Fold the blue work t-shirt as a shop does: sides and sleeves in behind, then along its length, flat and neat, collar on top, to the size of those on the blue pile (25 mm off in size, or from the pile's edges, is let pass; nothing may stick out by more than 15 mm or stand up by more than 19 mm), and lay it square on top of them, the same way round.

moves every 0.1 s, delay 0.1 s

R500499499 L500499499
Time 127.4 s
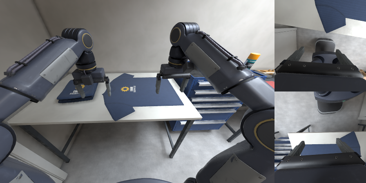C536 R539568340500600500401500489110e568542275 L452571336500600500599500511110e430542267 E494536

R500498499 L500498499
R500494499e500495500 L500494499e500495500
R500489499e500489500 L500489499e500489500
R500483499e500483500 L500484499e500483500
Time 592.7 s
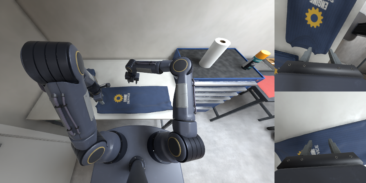C557 R491666378499599514599503489056e554580331 L432663333500600503531503405059e454539292 E500557

R511488488489492499500e511509503
R509490489491493499500e509508502
R507492492494495500500e506506502
R505494494496497500500e504504501
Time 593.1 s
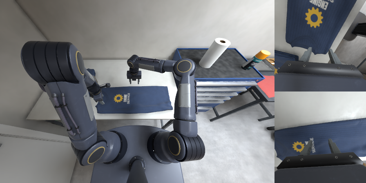C557 R494662373500600499600500501056e558584332 L432663333500600503531503405059e454539292 E500557

R503496497498498500500
R501498498499499500500
hold
hold
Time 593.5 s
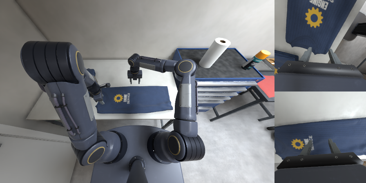C557 R496660372500600496600500503056e560584333 L432663333500600503531503405059e454539292 E500557

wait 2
L502500499500499500500
L504501498499497500500
L505502498499496500500e501502503
L506503498498495501500e499501503
L508503498498495501500e499502504
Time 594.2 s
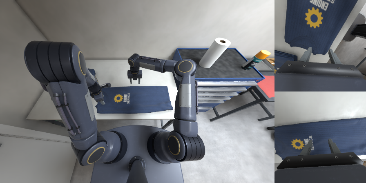C557 R496660372500600496600500503056e560584333 L434664332500600502534502406059e455540293 E500557

L510504497498493501500e501502505
L512505497498492501500e501503505
L513506497497491502500e501503506
L514506497497490503500e501504506
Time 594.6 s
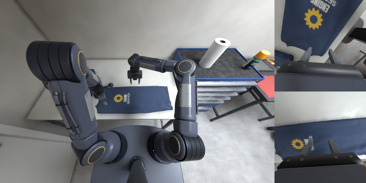C557 R496661372500600496600500503056e560584333 L437666332498600499543500410059e455540294 E500557

L515506497498489503500e501504506
L517506497498488503500e502504506
L518506497498488503500e502504507
L519507498499487503500e501504508
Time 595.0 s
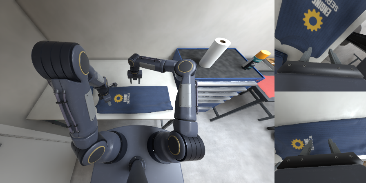C557 R496660372500600496600500503056e560584332 L444668331494600495556499417059e455542296 E500557

L520507498500486503500e501505508
L520507498501486503500e501505508
L521506498501486503500e500505508
L523506498502486503500e500505508
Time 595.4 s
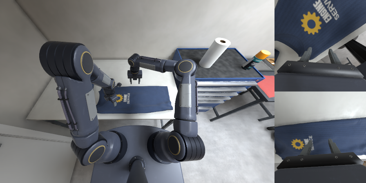C557 R496660372500600496600500503056e560584332 L452672330491599493571501430059e456543299 E500557

L524506498503485503500e500506508
L524506499503485502500e500506508
L526505499504485501500e500506509
L526505499504485500500e500506508
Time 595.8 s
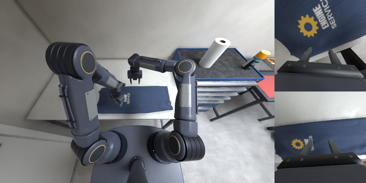C557 R496660372500600496600500503056e560584332 L461674330488599494584507446059e456545302 E500557

L526504498505485500500e500506508
L526503499505486499500e500506508
L527502499505486498500e500505508
R500500499 L526502498504487498500e500506507
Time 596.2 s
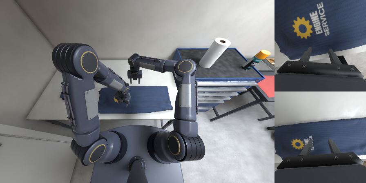C557 R496660372500600496600500503056e560584332 L472676330489599498593510464059e457548305 E500557

L525502498504487497500e499506507
L524500498504488496500e499505506
L523500498504489496500e499504506
L521500497503490497500e499505506
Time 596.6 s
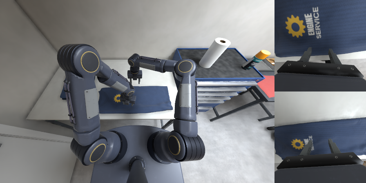C557 R495661372500600496600500503056e560584332 L483677330493600502598507483059e457549307 E500557

L519499497503491497500e499504505
L516498498502492497500e499503504
L514498498502493497500e499503503
L512499498502494497500e499503503
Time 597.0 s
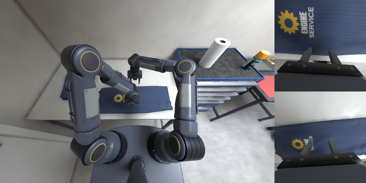C557 R495661372500600496600500503056e560584332 L491677329497600505600504496059e457551309 E500557

L509499498501496497500e499502503
L505499498e499502502
L503499499500499499500e499502501
Le500501501
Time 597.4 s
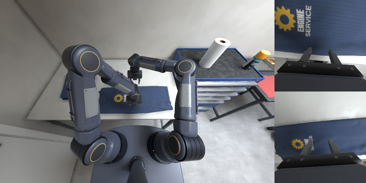C557 R495661372500600496600500503056e560584333 L495677329500600507600500502059e457552310 E500557

hold
hold
hold
R500505499 L500501499
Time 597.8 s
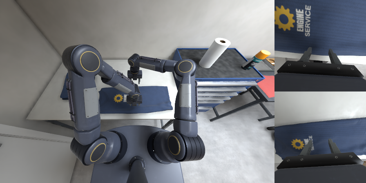C557 R495661372500600496600500503056e560584333 L495677329500600507600500503059e457552310 E500557

R500511499 L500503499
R500517499 L501505499
R500521499 L501506499
R500524499 L501507499
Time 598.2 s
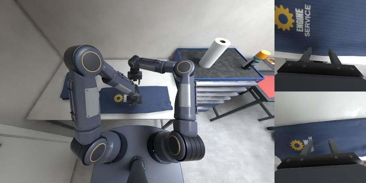C557 R495665372500600496600500503056e559586333 L495678329500600506600500503059e458552310 E500557

R500525499 L501508499
R499526499 L501510499
R500526499 L502510499
R500526499 L501511499
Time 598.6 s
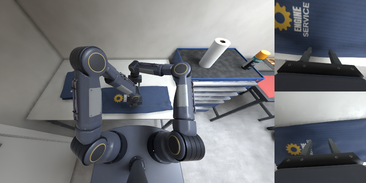C557 R495675372500600496600500503056e558591335 L496682329500600506600500503059e461554312 E500557

R500524499e498516504 L501512498
R500521499e498516504 L501512499
R500519499e498514503 L500512499
R500515499e498510502 L500511500
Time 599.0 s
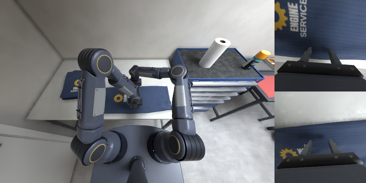C557 R495686372500600496600500503056e557598337 L496687329500600506600500503059e465557314 E500557

R499513498e498510502 L500510499
R500510499 L500509499
R500508500 L500509499501500500497e506508505
R500506499 L500508499e505507504
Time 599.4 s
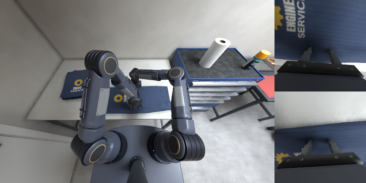C557 R495692372500600496600500503056e557601337 L496691329500600506600500503059e469560315 E500557

R500504499 L500506499500500500500e504505503
R500503499 L499503499500500501496e503504502
R500503499500500500496 L499503499500500501504e502503502
Le502503502
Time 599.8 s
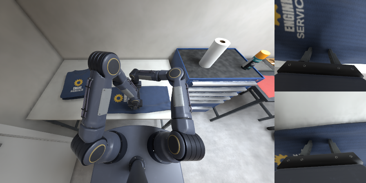C557 R495693372500600497600500503056e556602338 L497693329500600507600500503055e470561317 E500557

hold
hold
hold
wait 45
R500503499500500500493 L498503499500500500492
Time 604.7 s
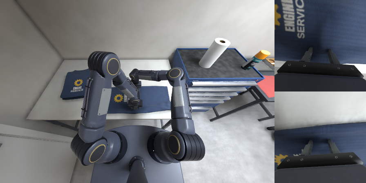C557 R495693373500600497600500503053e556602338 L497693329500600507600500503053e470562317 E500557

hold
L499503499500500501500
L499503499500500501504
hold
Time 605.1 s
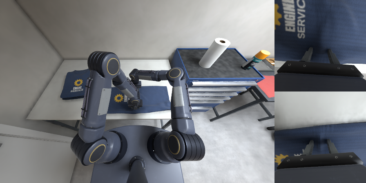C557 R495693373500600497600500503046e556602338 L497693329500600507600499503046e470562317 E500557

hold
R500502499499500500494 L498503499500500501493
hold
hold
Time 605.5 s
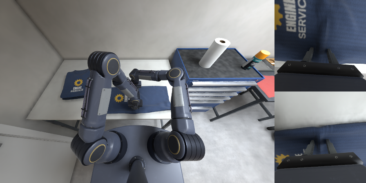C557 R495693373500600496600500503040e556602338 L497693329500600507600499503047e470562317 E500557

L498503499500500501504
hold
hold
R500503498500500500493 L499503499500500500493
hold
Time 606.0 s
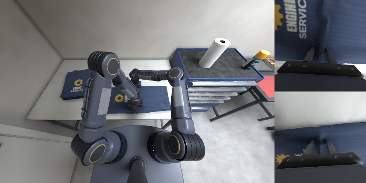C557 R495693373500600496600500503040e556602338 L497693329500600507600500503041e470562317 E500557

hold
R501503499500500500504 L499503498500500501500
hold
hold
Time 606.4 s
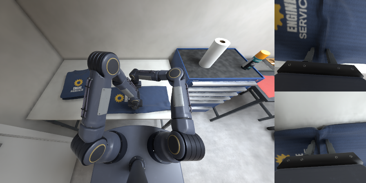C557 R495693373500600497600500503034e556602338 L497693329500600507600499503041e470562317 E500557

L498503499
hold
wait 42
R501503498500500499493 L499503499500500501494
hold
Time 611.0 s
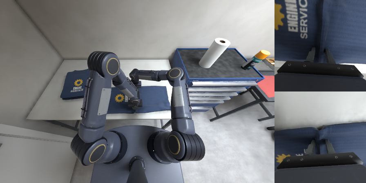C557 R495693373500600497600501503035e556602338 L497693329500600507600499503034e469562317 E500557

L499503499500500500494
R501502499499500500504
R501502499499500500497
hold
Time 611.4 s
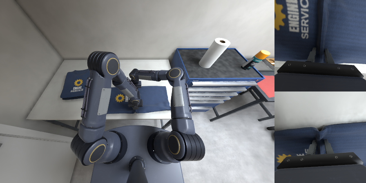C557 R495693373500600497600500503028e556602338 L497693329501600507600499503029e469562317 E500557

hold
R500503499500500500493 L498503499500500501493
hold
hold
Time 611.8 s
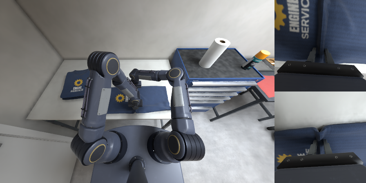C557 R495693373500600497600500503022e556602338 L497693329500600507600499503028e469562317 E500557

hold
R501503498500500500492 L499503499500500501492
hold
hold
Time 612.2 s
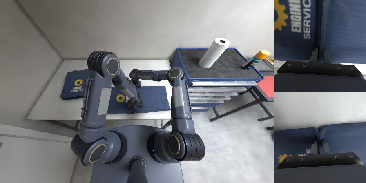C557 R495693373500600497600500503015e556602338 L497693329500600507600500503016e469562317 E500557

hold
R500503498499500499492 L499503498500500500492
R500503498499500499492 L499503498500500500492
hold
R500503498500500500500 L500503499
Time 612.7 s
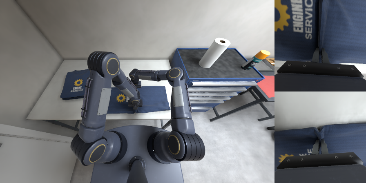C557 R495693373500600497600500503007e556602338 L496693329500600507600500503008e470562317 E500557

hold
hold
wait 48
R501499498 L500500499
R501496498 L500497499
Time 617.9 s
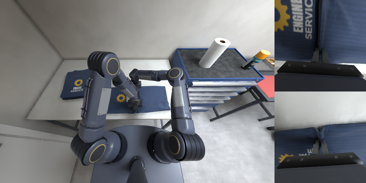C557 R495693373500600497600500503007e556602338 L496693329500600507600500502008e469562317 E500557

R501493499 L501493498
R500490499 L501490498500500499495
R500487499500500499500 L500488499
R500486499 L500487499
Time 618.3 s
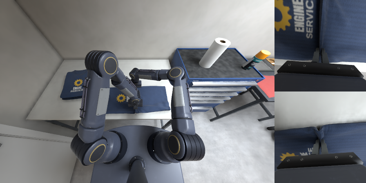C557 R495691372500600496600500503006e557600337 L497691329500600507600500503007e467560316 E500557

R500485499 L500486499500500499500
R501485498500500499500 L500485499
R500483499 L500484499500500499500
R500483499 L501483499
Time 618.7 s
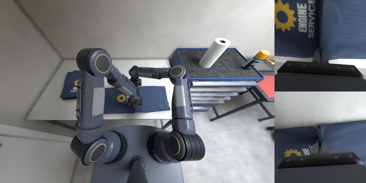C557 R496685372502600496600498503006e557597336 L497685329501600507600499503005e463556314 E500557

R500482499500500499500 L500482499500500499500
R501481499 L500481499500500499500
R500480499500500499500 L500480499
R499480499500500499500 L499480499500500499500
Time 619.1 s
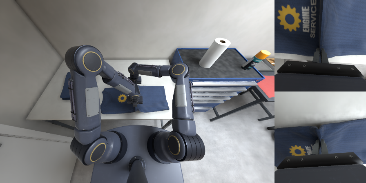C557 R496678372503600496600497503006e557592335 L497678329503600507600497503005e457552310 E500557

R497479500500500498500 L498480499500500498500
R495480499500500498500e495495498 L496480499
R493479499500500498500 L493480499500500498500
R492478499 L491479499
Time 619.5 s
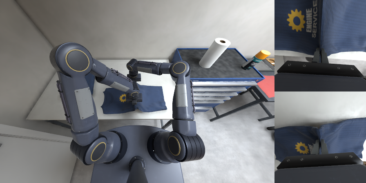C557 R495669372505600496600495503006e556588334 L496669329505600507600495503005e450548306 E500557

R489478499500500498500 L489479499500500498500
R488480499 L488479499
R486479499500500498500 L486479499500500499500
R486479499 L487480499500500498500
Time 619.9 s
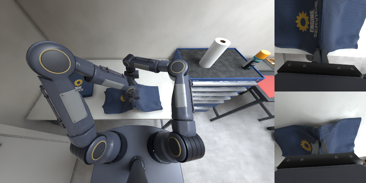C557 R491660372507600496600493503006e551585333 L492660329507600507600493503005e441544299 E500557

R486479499501500498500 L487480499
R487479499 L486480499500500498500
R487480499500500498500 L487480499
R488481499 L488481499500500499500
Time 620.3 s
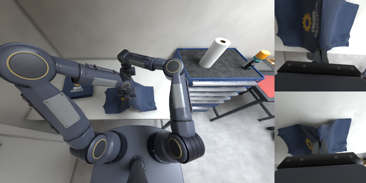C557 R485652372510599497599490503006e544582332 L486652329510599507599490503005e433541291 E500557

R488482499500500499500 L489481499500500499500
R489482499 L488482499
R489483499500500499500 L489483499500500499500
R489484499500500499500 L489484499
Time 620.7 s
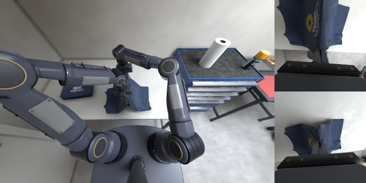C557 R480644372511599497599489503006e538580330 L481644329511599507599489503005e427539283 E500557

R489486499500500499500 L489486499500499499500
R490485499501500499500 L490486500
R491486499501500499500 L490487499500500499500
R491487499500500499500 L491487499
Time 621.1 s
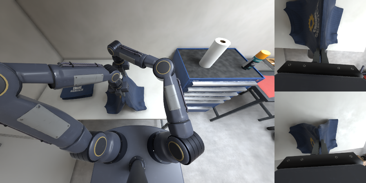C557 R475638372513599497599487503006e532580329 L476638329512599507599487503005e424537276 E500557

R491489499500500499500 L492488499501500499500
R492490498 L493489499
R494491498 L493491499500500499500
R495491499500500499500 L494492499
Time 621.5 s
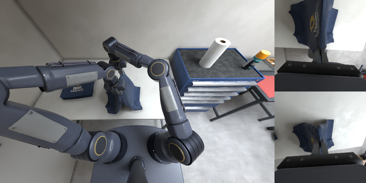C557 R471634372514599497599486503006e525580327 L472634329514599508599486503005e423537270 E500557

R495492500 L495493499
R495494499 L496494499
R498496499 L498496499
hold
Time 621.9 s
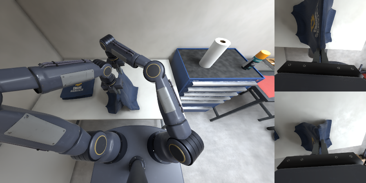C557 R468631372515599497599485503006e521581325 L470631329514599507599485503005e422536267 E500557

hold
hold
R501499498
L501499498
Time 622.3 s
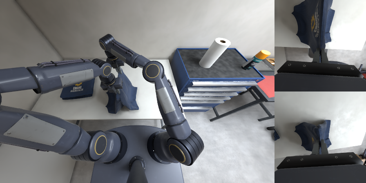C557 R468631372515599497599485503006e520581325 L469630329514599507599486503005e422536267 E500557

hold
R501499499
hold
hold
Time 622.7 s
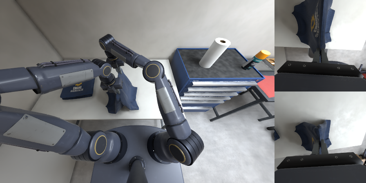C557 R468630372515599497599485503006e520581325 L469630329514599507599486503005e422536267 E500557

hold
hold
hold
hold
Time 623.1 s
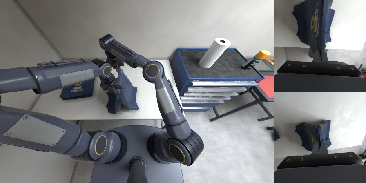C557 R468630372515599497599485503006e520581325 L469630329514599507599486503005e422536267 E500557

hold
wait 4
R500497499 L499497499
R498495499 L498495499500500499500
R496493498 L496493499
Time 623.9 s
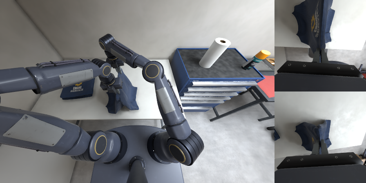C557 R468630372515599497599485503006e520581325 L469630329514599507599485503005e422536266 E500557

R496492498 L496492499
R496492499500500499500 L496492499
R497494499 L497494499
L499496499
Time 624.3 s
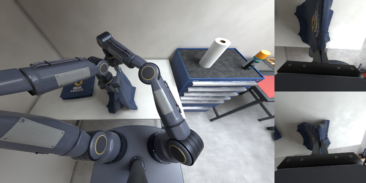C557 R466627372516599497599484503006e516581323 L467627329515599507599485503005e422536264 E500557

R501498499
hold
hold
hold
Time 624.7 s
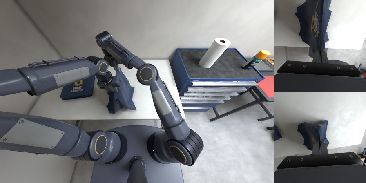C557 R465627372516599497599484503006e514582323 L467627329515599507599485503005e422536263 E500557

hold
hold
hold
hold
